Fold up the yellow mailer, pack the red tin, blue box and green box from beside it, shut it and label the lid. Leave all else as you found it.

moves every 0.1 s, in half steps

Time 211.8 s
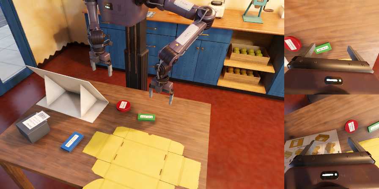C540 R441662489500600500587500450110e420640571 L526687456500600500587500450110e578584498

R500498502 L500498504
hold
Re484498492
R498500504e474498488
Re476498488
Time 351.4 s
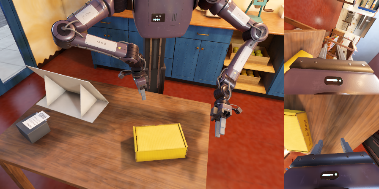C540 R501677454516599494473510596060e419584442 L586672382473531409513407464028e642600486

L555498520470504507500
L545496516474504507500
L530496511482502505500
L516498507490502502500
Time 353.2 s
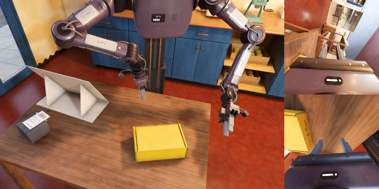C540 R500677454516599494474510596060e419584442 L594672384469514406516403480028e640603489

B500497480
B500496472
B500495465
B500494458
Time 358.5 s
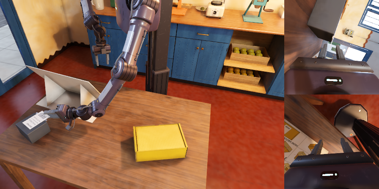C540 R432677537498599483587510549060e402584613 L369695435401514507485403480028e481623434

L481502504
L489500502
hold
hold
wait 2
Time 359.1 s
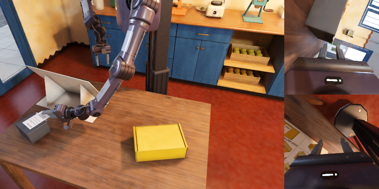C540 R433677537498599483587510549060e402584613 L366695435401514507484403480028e479623438

hold
L502496498
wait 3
L502498500500500500472
hold
hold
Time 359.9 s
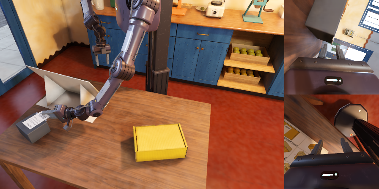C540 R433677537498599483587510549060e402584613 L366695435401514507484403480028e479623437

hold
hold
hold
hold
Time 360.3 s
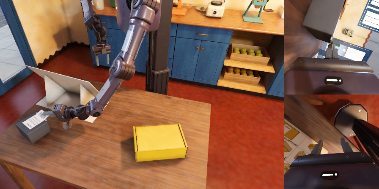C540 R433677537498599483587510549060e402584613 L366694435401513507485403480000e479623437

hold
L502506502
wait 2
L502484502
L503462505
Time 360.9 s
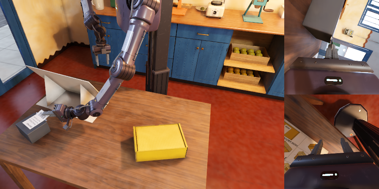C540 R433677537498599483587510549060e402584613 L366693435401514507485403480000e479622435

L505446505e517462438
L507444504
L515442499
L523442499
